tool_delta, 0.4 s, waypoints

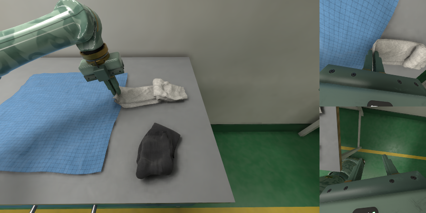R 353 160 200, -3 98 18, 94 -3 35, 52. L -152 300 343, 14 99 3, 97 -14 19, 5. Base. Head 0 48. Camera 487, 0 74 67, 100 0 0

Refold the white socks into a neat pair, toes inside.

R612408551511493520500 L500500500500500500502 E500500
